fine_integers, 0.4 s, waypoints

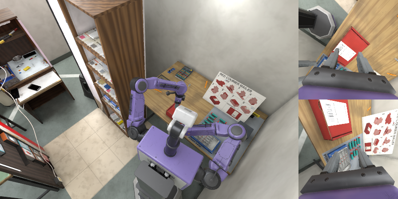R 400 -11 304, 74 -14 -65, 64 -13 76, 56. L 487 160 352, 0 0 -100, 95 33 0, 56. Base. Camera -243 -63 1442, 48 33 -82, 56 -83 0
39993,-1077,30447,18442,15196,6954,5639,48717,16006,35192,18223,25570,-31,5616,0,0,0

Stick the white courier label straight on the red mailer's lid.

done
